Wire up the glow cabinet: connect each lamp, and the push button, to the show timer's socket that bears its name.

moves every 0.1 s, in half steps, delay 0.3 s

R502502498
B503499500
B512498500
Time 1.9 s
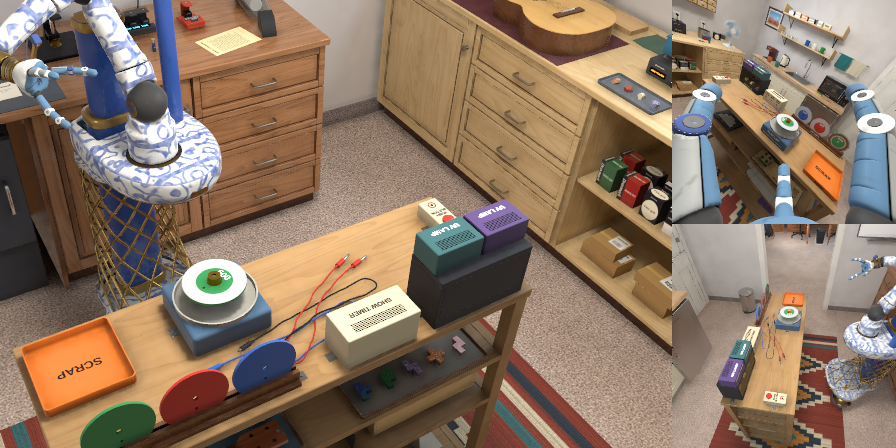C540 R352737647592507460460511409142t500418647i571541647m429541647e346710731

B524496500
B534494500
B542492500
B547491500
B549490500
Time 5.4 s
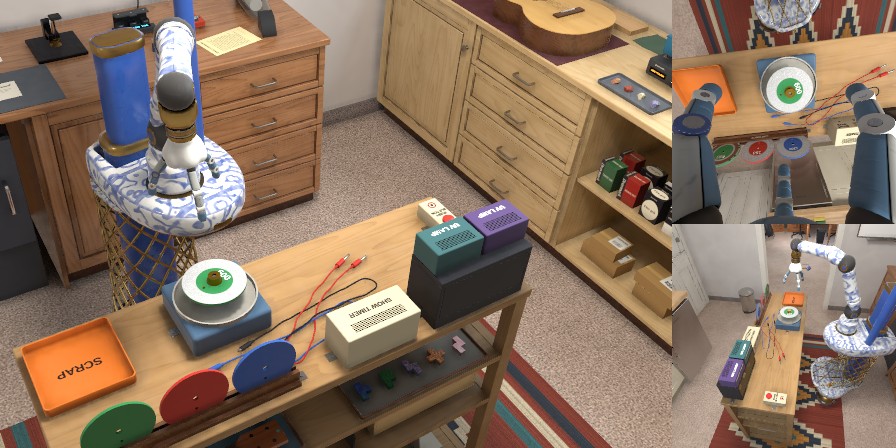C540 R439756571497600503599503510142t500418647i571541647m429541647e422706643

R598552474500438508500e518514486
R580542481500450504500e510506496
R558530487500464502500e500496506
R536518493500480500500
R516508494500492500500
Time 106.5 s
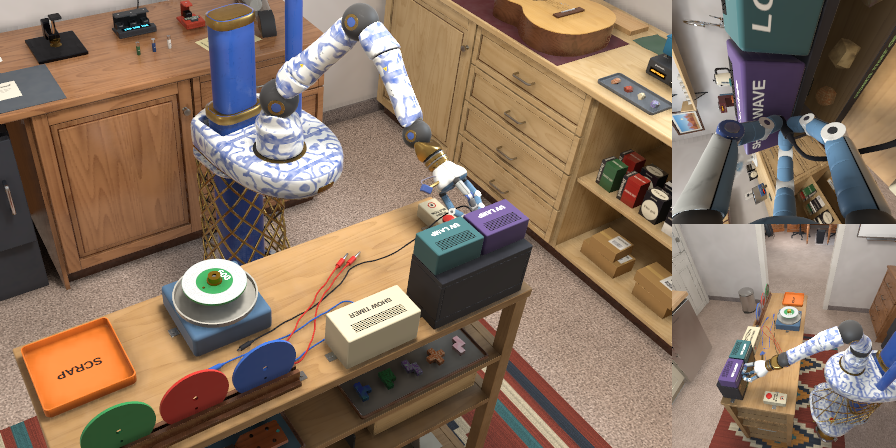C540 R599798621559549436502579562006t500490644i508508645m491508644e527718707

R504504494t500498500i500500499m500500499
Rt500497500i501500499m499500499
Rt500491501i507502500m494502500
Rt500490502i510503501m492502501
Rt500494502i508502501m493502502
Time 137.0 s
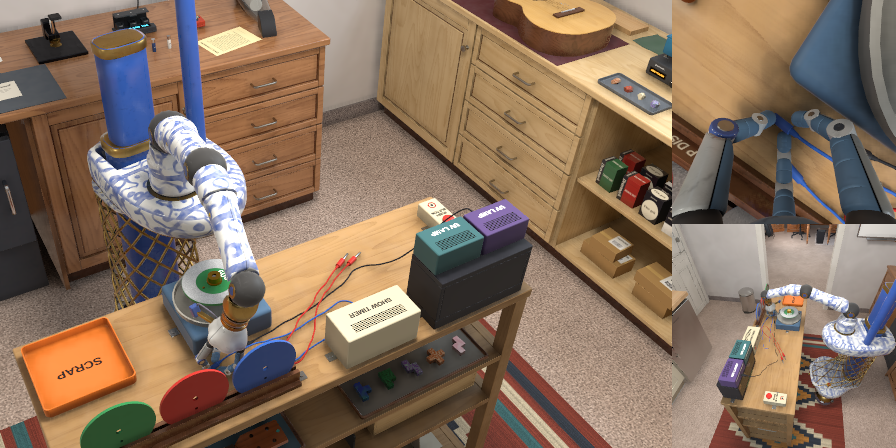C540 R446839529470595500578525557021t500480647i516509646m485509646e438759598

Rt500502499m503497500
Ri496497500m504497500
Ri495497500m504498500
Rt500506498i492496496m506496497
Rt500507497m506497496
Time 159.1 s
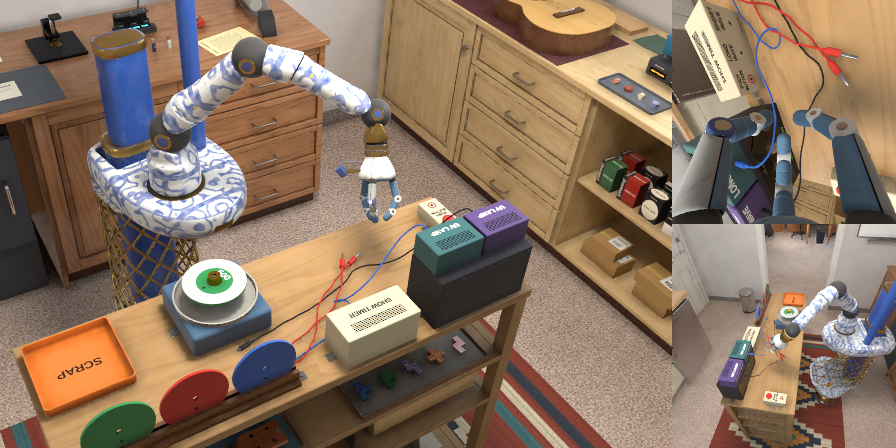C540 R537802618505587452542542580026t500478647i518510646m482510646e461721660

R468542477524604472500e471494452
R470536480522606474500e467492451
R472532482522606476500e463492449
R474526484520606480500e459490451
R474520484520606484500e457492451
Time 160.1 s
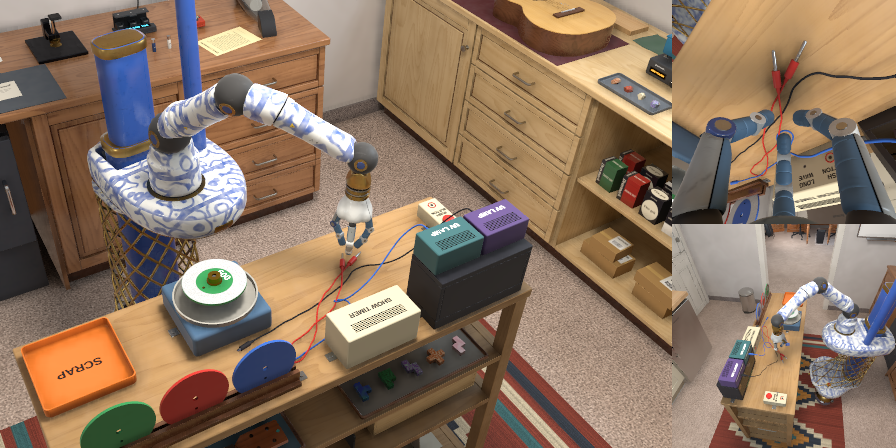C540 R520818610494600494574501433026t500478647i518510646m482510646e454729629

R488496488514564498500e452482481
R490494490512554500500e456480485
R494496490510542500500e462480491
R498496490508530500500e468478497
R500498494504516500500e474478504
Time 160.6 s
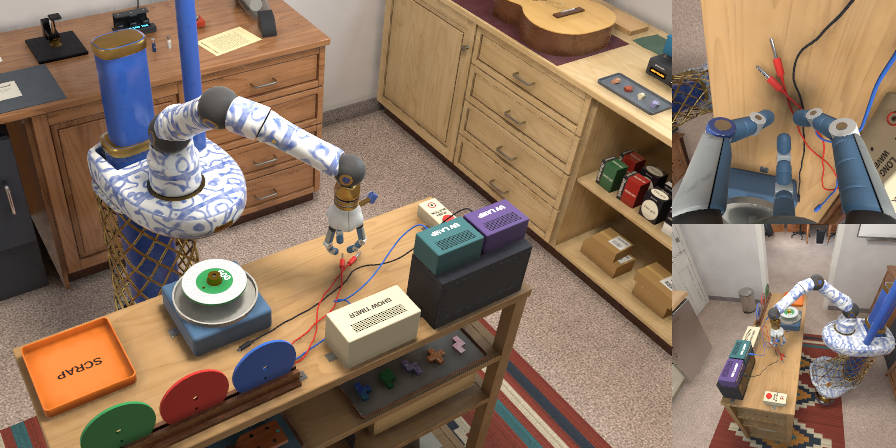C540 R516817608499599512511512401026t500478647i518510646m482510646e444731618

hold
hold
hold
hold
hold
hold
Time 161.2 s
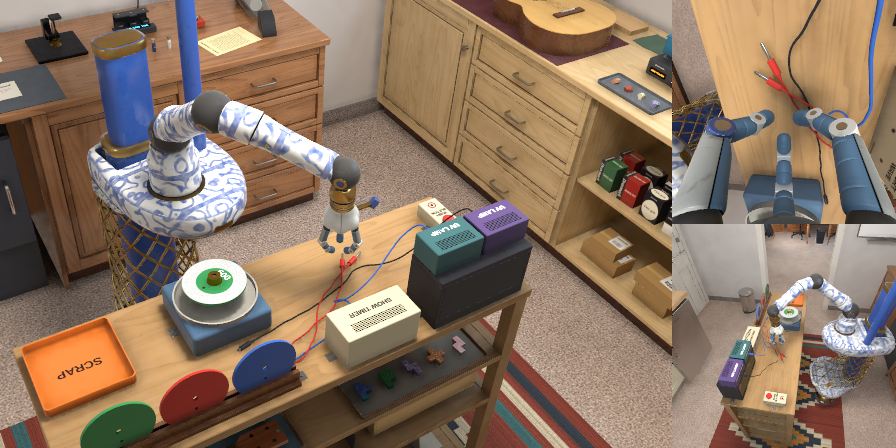C540 R515816607501599515497515401026t500478647i518510646m482510646e442732616

R504500496
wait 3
R504508498
R504518500
R504538502
R506556504
R504564506502502502500
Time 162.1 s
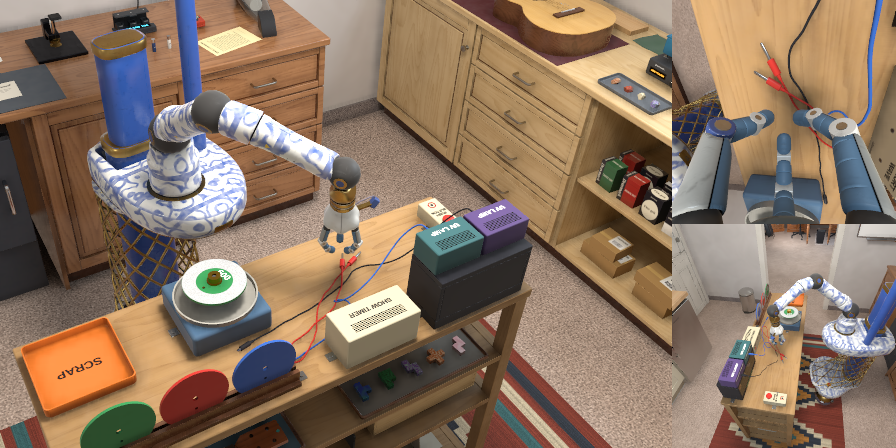C540 R515816607501599515497515401026t500478647i518510646m482510646e442732616

R504562504
R504546502
R504526500
R504512500
R504506498
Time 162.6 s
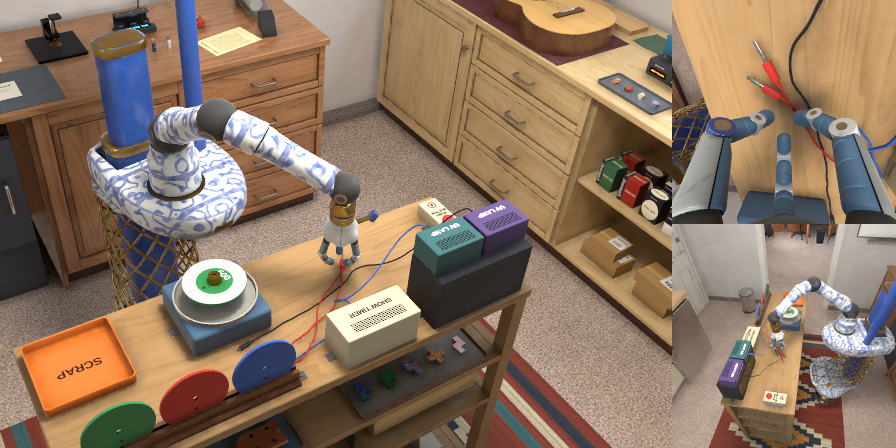C540 R515830609500599516496516401026t500478647i518510646m482510646e446737614

hold
hold
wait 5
R504502510502498500500
R506504524504498500500
R509504538506496500500
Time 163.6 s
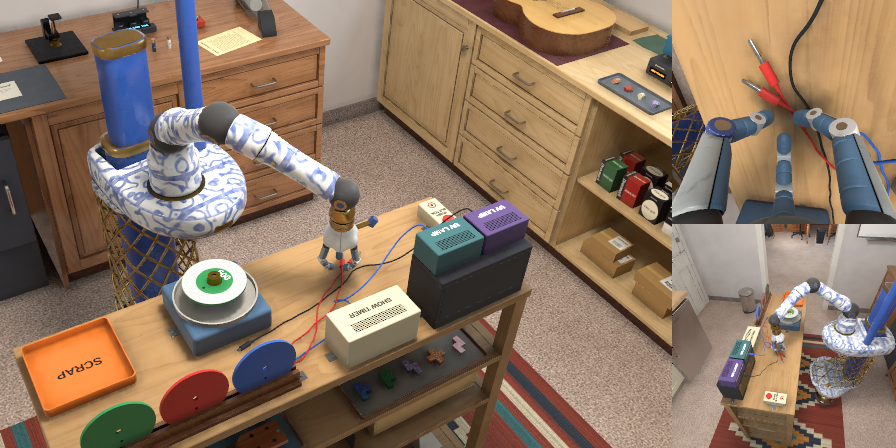C540 R515832610500599516496516401026t500478647i518510646m482510646e446738613

R509506550508494498500
R509506554510494498500e486478508
R507508552510494500500
R509514542510494500500
R507522532510492500500
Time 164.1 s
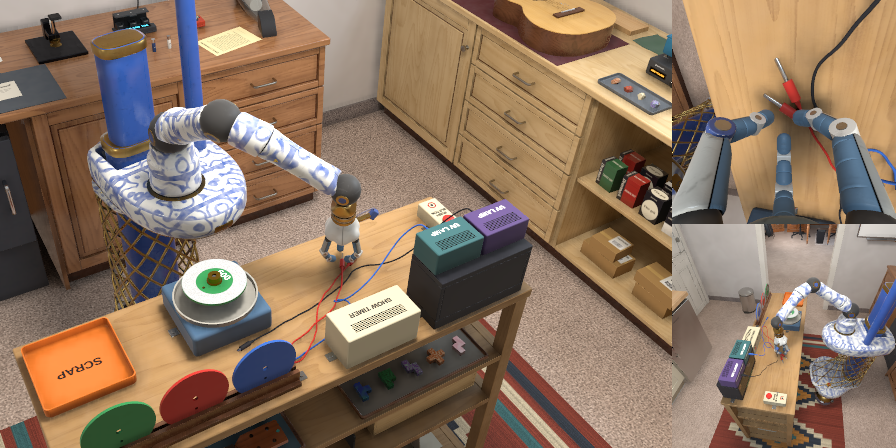C540 R516833621500598521500521402026t500478647i518510646m482510646e447737614

R506526518508492500500
R506524506
R504518500502496500500
R502514496500496500500
R498508492500494500500
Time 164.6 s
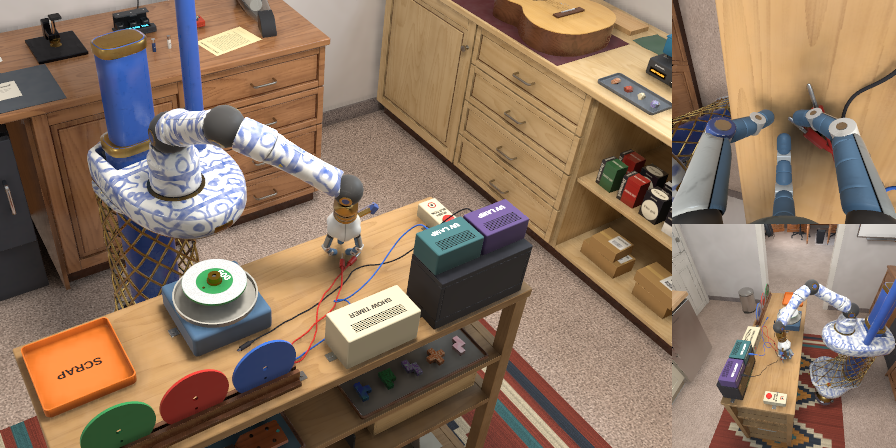C540 R517837629498596528506528404026t500478647i518510646m482510646e449741613

R492504490502492500500
R488504486504488500500
R484504484504486500500
R482502482502486502500
R484502482502486502500
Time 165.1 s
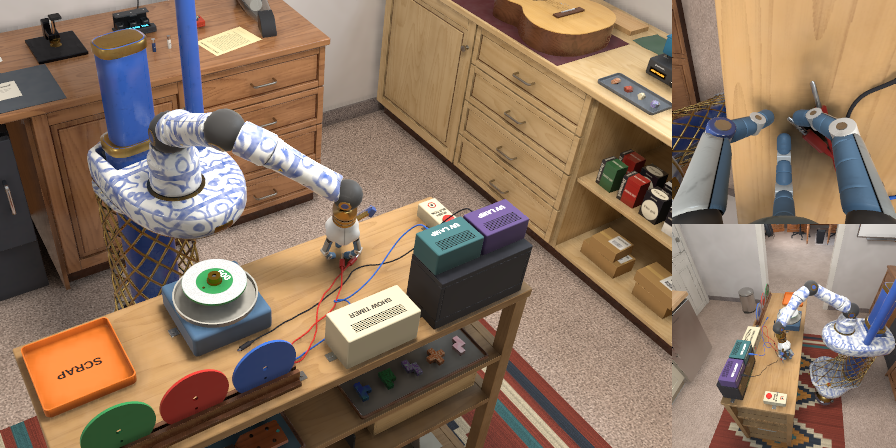C540 R515839628497596528511528405026t500478647i518510646m482510646e449742613

R492502484504486502500
R498502484506488502500
R506502488506492502500
R510504492506494502500
hold
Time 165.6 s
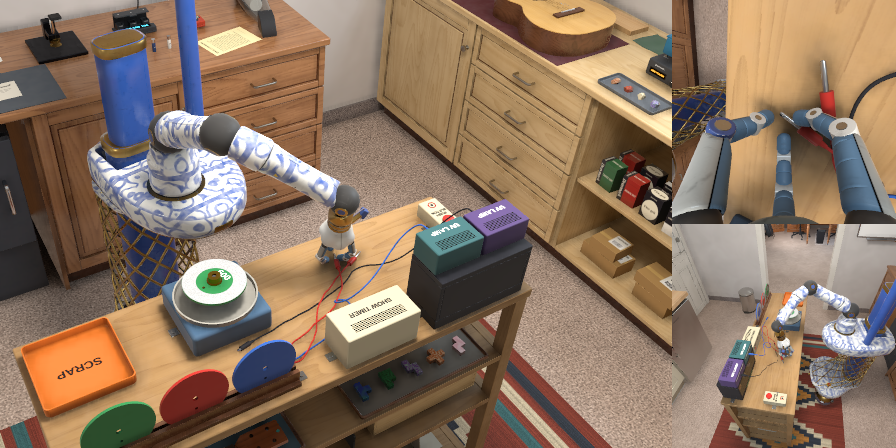C540 R511839624492595530523531408026t500478647i518510646m482510646e447743610

R506502496
hold
hold
hold
hold
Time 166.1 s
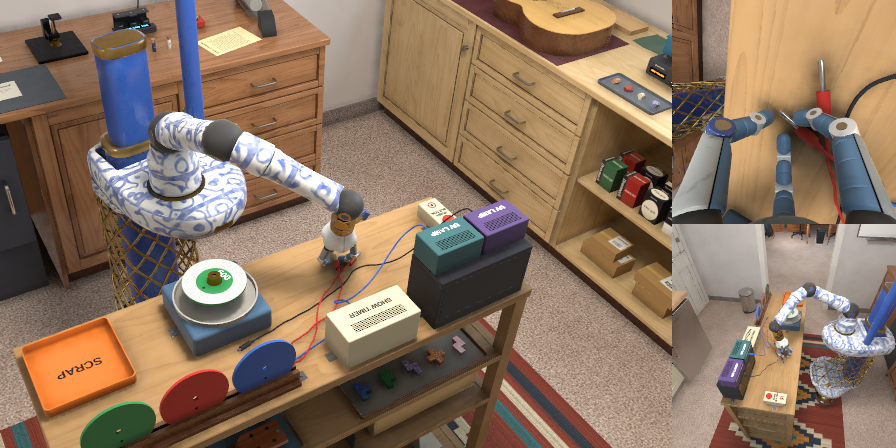C540 R512839623490594533526534410026t500478647i518510646m482510646e448746609

hold
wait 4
Ri497499500m503499500
hold
hold
Ri497499500m502498500
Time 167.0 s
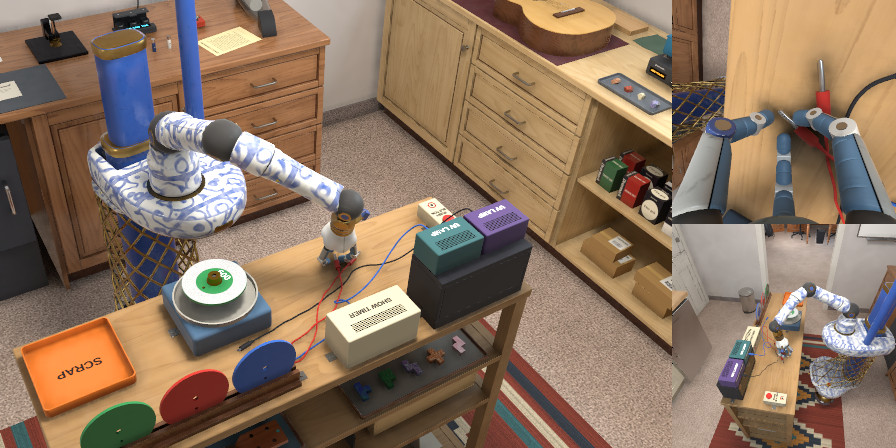C540 R512839623490594533526534410026t500478647i518510646m482510646e448746609

Ri497498500m502498500
Rm503498500
Ri498498500
Ri497498500m503499500
Rm503499500
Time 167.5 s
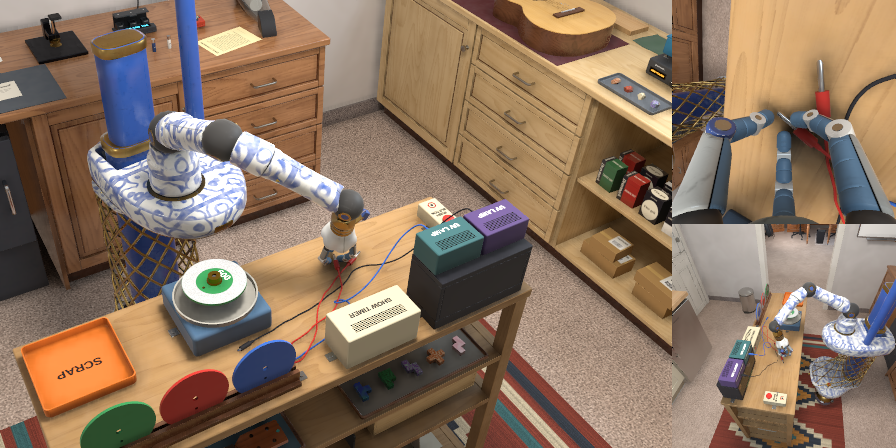C540 R512839623490594533526534410021t500478647i514508646m485508647e448746609

Ri497499500m503499500
Ri497499500m503498500
Ri497498500m503498500
Ri497498499m503498499
Ri496498499m504498499
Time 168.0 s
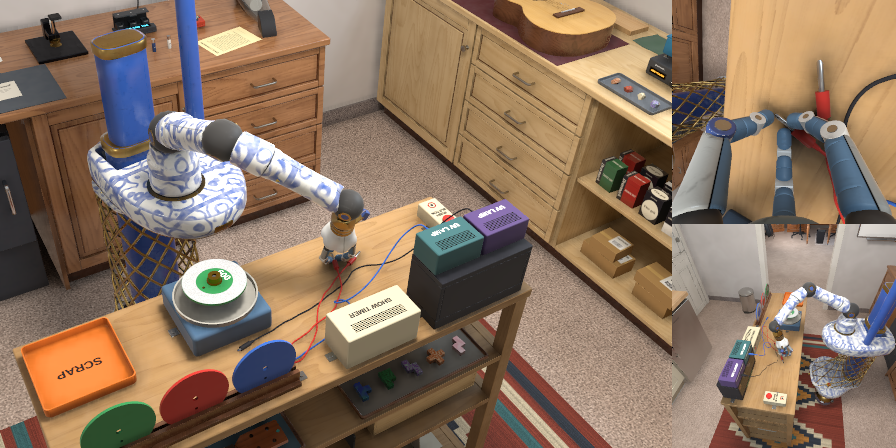C540 R512839623490594533526534410014t500478647i510506647m490506647e448746609

Ri495498498m505498498
R502502500i495498498m505498498
R500502504i494498497m506498497
R498500508i494499497m506499497
R496500514
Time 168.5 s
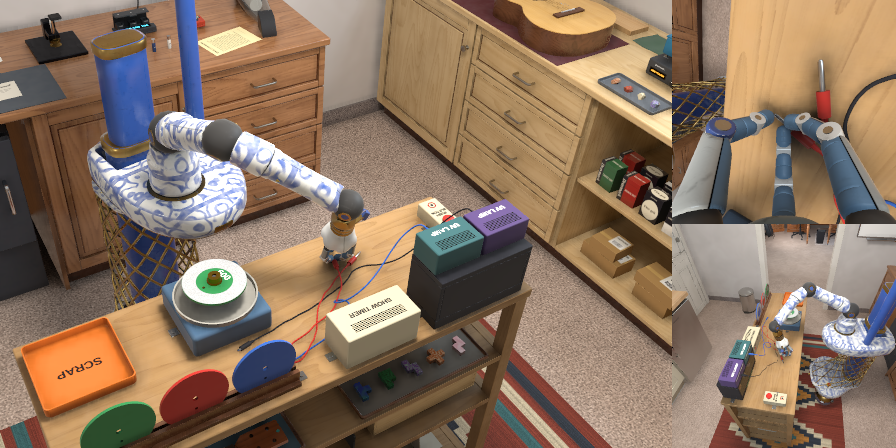C540 R512839623490594533526534410009t500478647i507504646m493503646e448746609

R492502518i493499497m507500497e474466504
R490502520
R490502520
R494504518
R498504510
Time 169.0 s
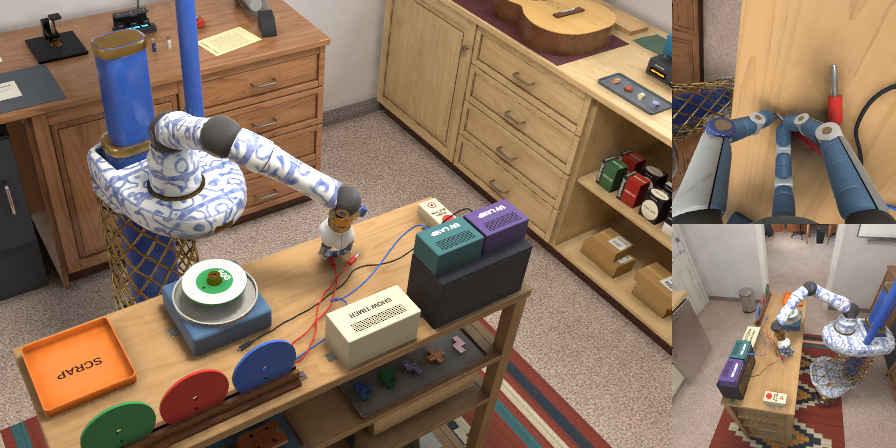C540 R510838626490594533526534410008t500478647i507503646m493503646e446744609

R502504502
hold
hold
R504502498i495499498m506500498
Ri498500499m502500499
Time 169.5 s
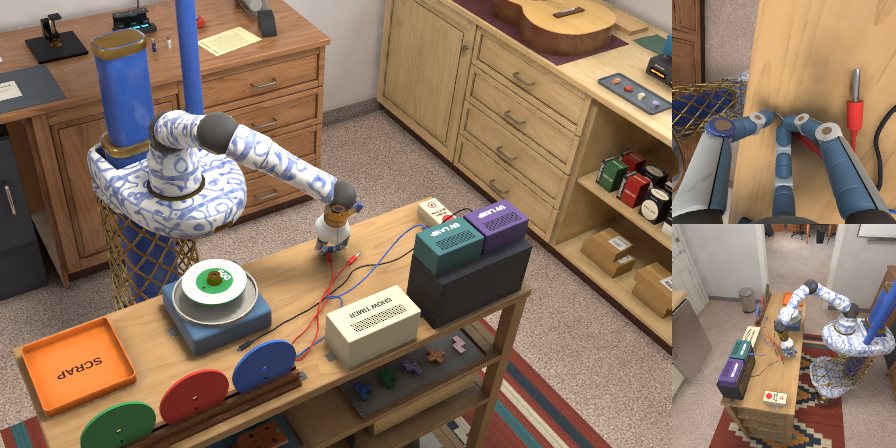C540 R508838630490594533526534410008t500478647i506504646m494503646e445742610

R504500498i501500500m499500500
R504498498t500498500i501501500m499501500
R504490496t500497500i502501500m498501500
R506482490t500497500i503502500m497502500
R504478480494506498500t500496500i510506500m490506500
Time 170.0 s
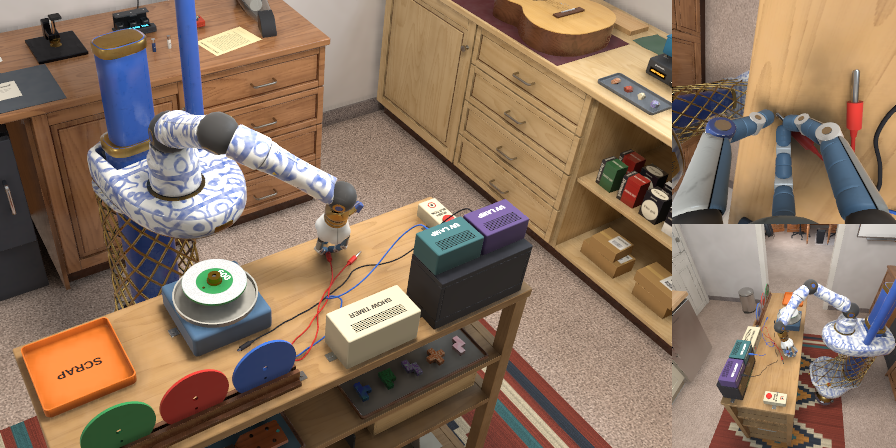C540 R508838630490594533526534410009t500478647i507504646m493503646e445742610

R502480470488514498500t500499500m490506500
R499482460480524496500t500501500i508505501
R497486452476530496500t500503500m496503501
R497492462480524498500t500504500
R498496476488514498500
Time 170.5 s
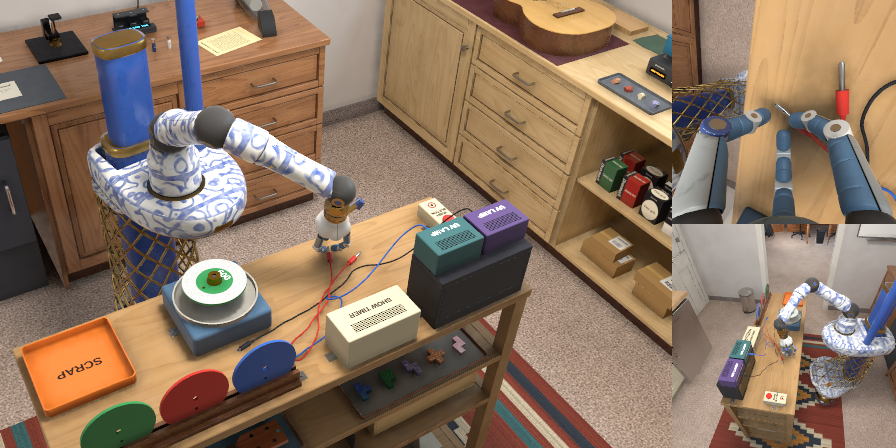C540 R508833627493595529522530407024t500474647i515508646m485508646e443738611

R502500488494506498500
hold
R504502496
hold
hold
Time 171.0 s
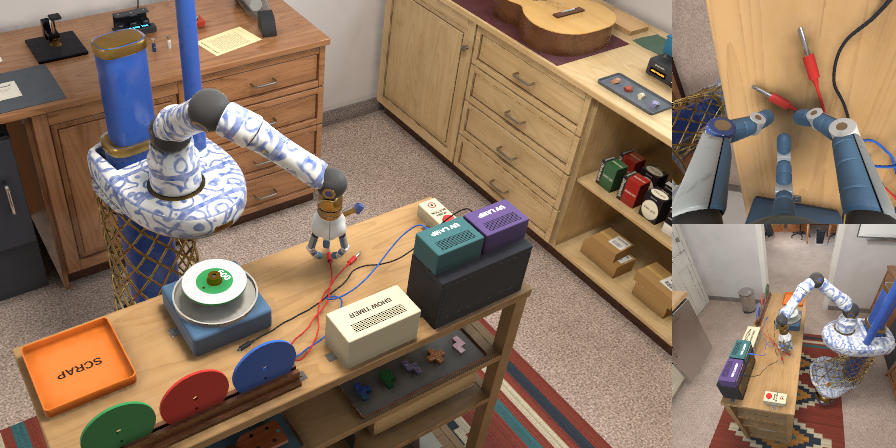C540 R507831619499599516505516401027t500478647i518511647m482511647e440731616

hold
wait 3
R508510506506496502500
R514518516512490502500
R514524522512492500500
R512524522510496500500
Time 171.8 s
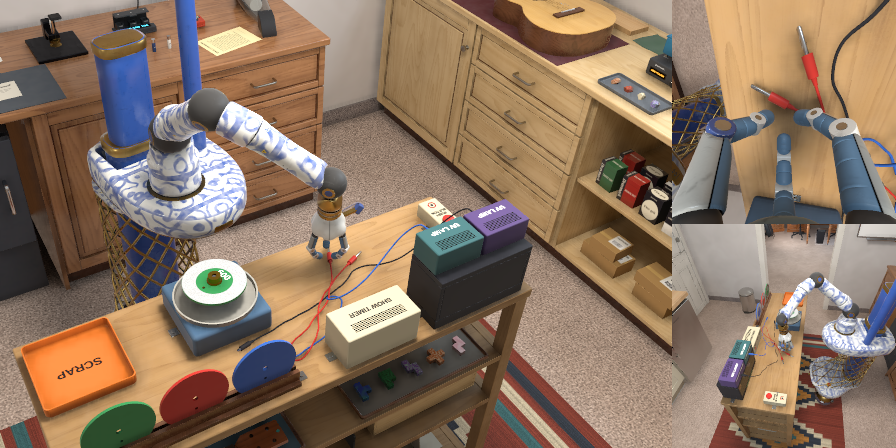C540 R507831619499599516505516401027t500479647i518511647m481511647e440731616

R510524516e494498498
R508524508
R504520502
R502516500
R504512498
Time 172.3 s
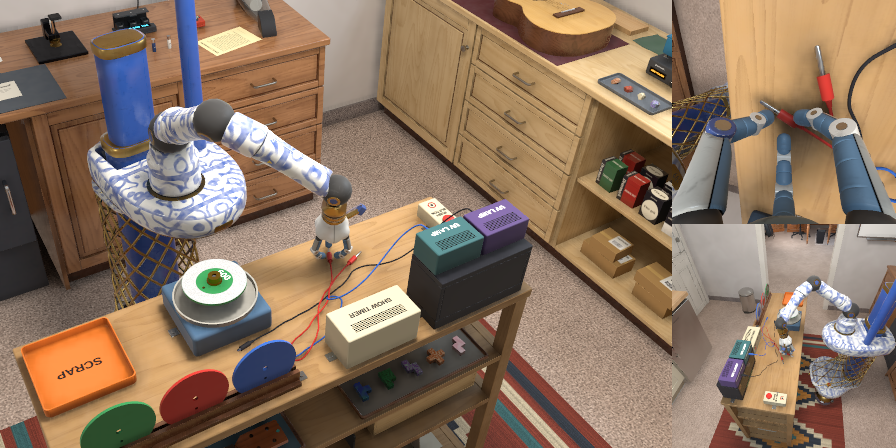C540 R510837624497597524510524403027t500479647i518511647m481511647e444737612

R504510498
hold
R504508498
hold
hold
